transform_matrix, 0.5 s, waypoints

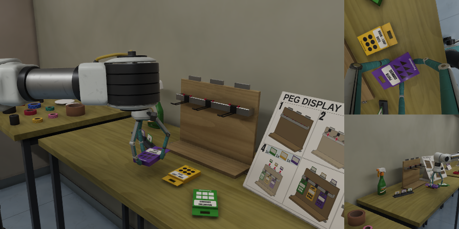R 490 -232 62, 9 0 -100, -71 70 -7, 77, tips 0 -45 199, 38 22 199, -40 23 200. Base. Camera -67 -1004 485, 63 73 -27, 76 -65 1
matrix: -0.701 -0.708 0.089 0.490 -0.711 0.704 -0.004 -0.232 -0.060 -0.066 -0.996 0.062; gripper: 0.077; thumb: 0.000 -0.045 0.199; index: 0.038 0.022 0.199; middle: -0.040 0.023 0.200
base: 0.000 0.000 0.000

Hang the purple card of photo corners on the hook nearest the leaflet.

matrix: -0.605 -0.456 0.653 0.568 -0.623 0.781 -0.031 -0.325 -0.496 -0.425 -0.757 0.110; gripper: 0.063; thumb: 0.000 -0.039 0.199; index: 0.031 0.018 0.198; middle: -0.031 0.017 0.199
